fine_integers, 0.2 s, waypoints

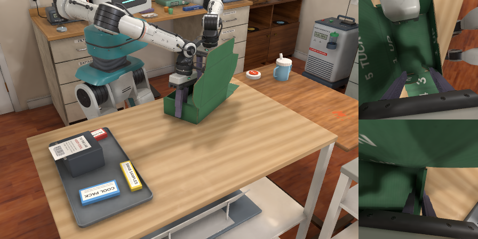R 484 -119 27, 1 -18 -98, 4 -98 18, 18. L 476 96 80, -1 0 -100, -100 0 1, 78. Base. Camera 1142 -990 695, -51 67 -54, 80 60 -1
48360,-11856,2737,29646,542,81,1789,47603,9625,7983,22178,-22084,-98,7768,0,0,0

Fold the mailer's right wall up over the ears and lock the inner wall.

48351,-11763,1829,28975,505,46,2563,47636,9848,6936,22269,-22141,24,7804,-1,4,2
